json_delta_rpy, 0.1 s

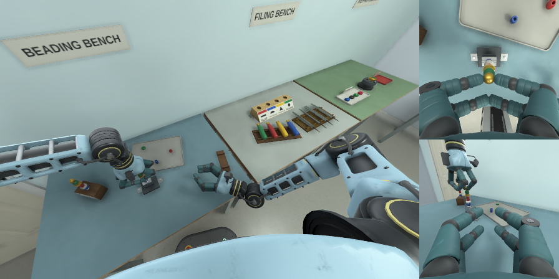R 360 -23 97, 56 83 0, 83 -56 -1, 18, tips 19 -17 132, 19 17 131, -19 17 131, -19 -17 131. L 378 191 117, 0 0 -100, 27 -96 0, 12, tips 19 13 108, 19 -15 108, -19 -7 107, -19 6 107. Base. Camera 126 -16 622, 59 -13 -79, -21 -98 0

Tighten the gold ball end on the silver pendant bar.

{"right": {"grip": 0.17}, "left": {"position": {"x": 1.5, "y": 3.2, "z": 0.1}, "rotation": {"roll": 0.0, "pitch": 0.1, "yaw": -12.0}, "grip": 0.00}}
